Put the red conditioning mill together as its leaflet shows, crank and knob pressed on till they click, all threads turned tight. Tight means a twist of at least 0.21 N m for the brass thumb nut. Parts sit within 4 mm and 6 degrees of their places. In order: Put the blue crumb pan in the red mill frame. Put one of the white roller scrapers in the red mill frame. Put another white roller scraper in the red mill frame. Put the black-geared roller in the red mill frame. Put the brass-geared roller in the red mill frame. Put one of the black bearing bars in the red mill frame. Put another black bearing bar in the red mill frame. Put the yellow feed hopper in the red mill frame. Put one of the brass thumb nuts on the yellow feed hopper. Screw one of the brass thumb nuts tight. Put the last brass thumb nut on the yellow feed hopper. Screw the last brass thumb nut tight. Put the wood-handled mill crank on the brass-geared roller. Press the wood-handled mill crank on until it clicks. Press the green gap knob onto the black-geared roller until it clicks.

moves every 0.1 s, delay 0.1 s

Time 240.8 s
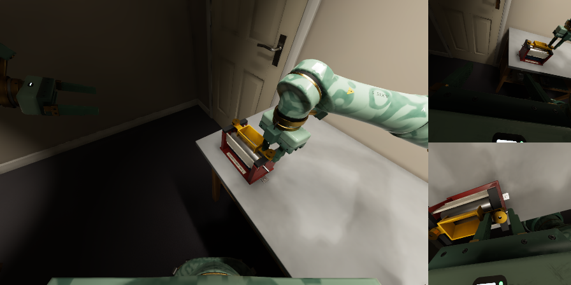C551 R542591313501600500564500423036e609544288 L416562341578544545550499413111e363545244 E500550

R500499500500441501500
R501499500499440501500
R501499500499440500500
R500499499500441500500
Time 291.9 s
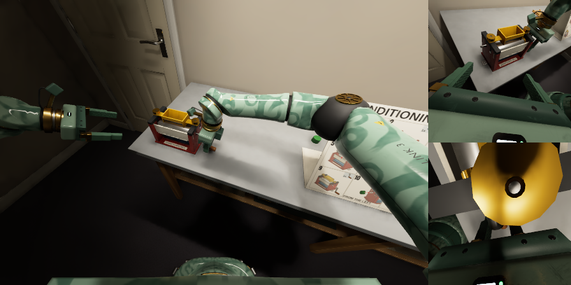C551 R493617341487599505534499594031e563549305 L421585338574553542550500413111e363549244 E500550

R501495499
R501490499
R502484499501500501500
R502480499502499504500
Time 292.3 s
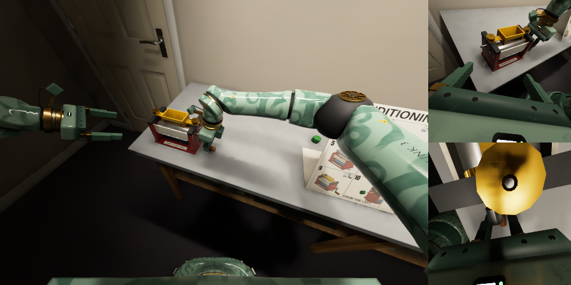C551 R493614341487599506534499594031e564547305 L421585338574553542550500413111e363549244 E500550

R502481500503500509500
R501485500504500514500
R501489500506500517500
R502489500507500518469
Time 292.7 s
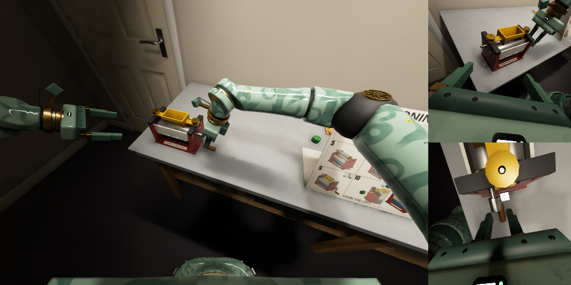C551 R494607341469594512534499594031e576548303 L421585338574553542550500413111e363549244 E500550

R503489499506500516500
R503489499504500512500
R499492500502500507500
R496495501
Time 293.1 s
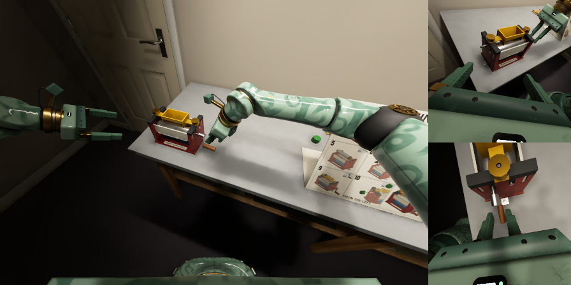C551 R494603341453587518534499594000e586553300 L421585338574553542550500413111e363549244 E500550

R494498502
R493499502
R493500502
R493500502
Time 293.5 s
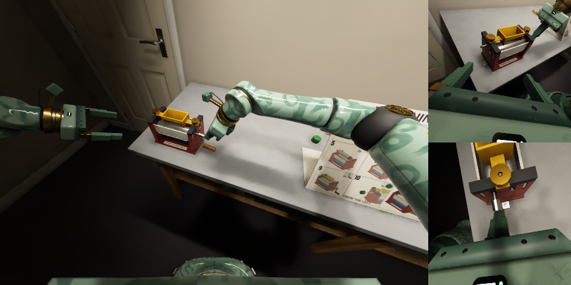C551 R492603342453586518534499594000e583552301 L421585338574553542550500413111e363549244 E500550

R492501502
R492501502
R490500502
R489500503
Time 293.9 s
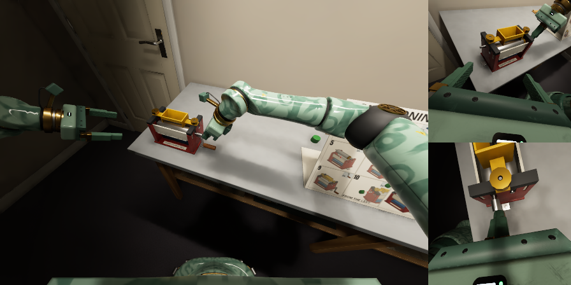C550 R490603342454587517534499594000e580553302 L421585338573553542550500413111e363549245 E500550

R490500502501499501500
hold
R493498500
R496497499
